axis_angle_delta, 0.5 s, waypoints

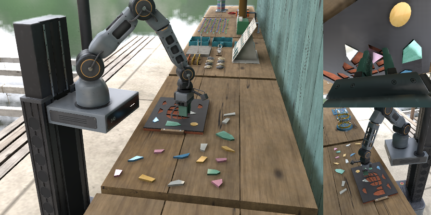R 391 232 866, 0 -1 -100, -4 -100 1, 27. Base. Camera 884 -1188 1506, -36 85 -38, 92 39 -2

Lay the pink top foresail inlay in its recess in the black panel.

position: -0.1 0.2 -0.8; rotation: 0.25 0.49 -0.83 0.4; gripper: 2.1
base: 0.0 0.0 0.0
